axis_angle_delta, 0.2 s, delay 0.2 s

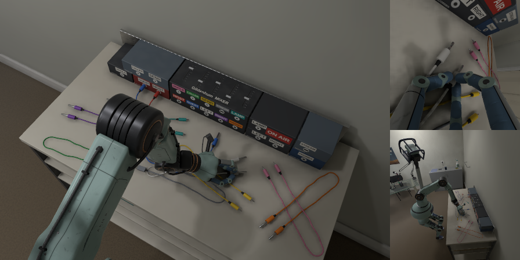R 536 -150 19, 48 -67 -57, -53 -74 42, 9, tips 0 -13 146, 8 5 144, -12 10 146. Base. Camera 70 -257 1046, 45 24 -86, 50 -87 2

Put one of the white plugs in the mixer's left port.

position: -0.5 0.6 2.5; rotation: -0.17 -0.98 -0.08 0.1; gripper: 0.0; thumb: 0.0 0.3 -0.1; index: 0.1 0.0 0.1; middle: 0.3 -0.5 -0.2
base: 0.0 0.0 0.0
